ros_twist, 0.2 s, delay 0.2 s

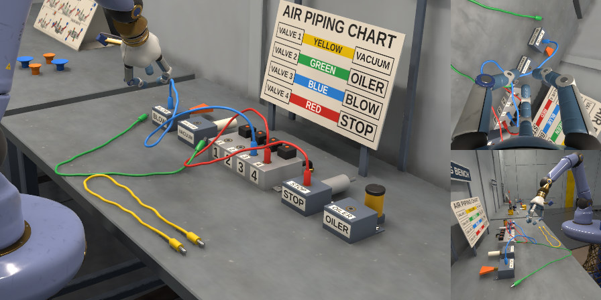R 390 456 201, 23 56 -80, 81 35 48, 26, tips 0 -20 147, 18 11 147, -18 10 146. Base. Camera 273 -1147 714, 17 90 -40, 98 -18 1

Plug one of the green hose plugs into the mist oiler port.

twist: {linear: {x: -0.008, y: -0.105, z: -0.059}, angular: {x: -0.37, y: -0.14, z: 0.61}}
gripper: {position: 0.025}
thumb: {thumb_x: 0.000, thumb_y: 0.000, thumb_z: 0.000}
index: {index_x: 0.000, index_y: 0.000, index_z: 0.000}
middle: {middle_x: 0.000, middle_y: 0.000, middle_z: 0.000}
cmd_vel: {linear: {x: 0.000, y: 0.000}, angular: {z: 0.00}}
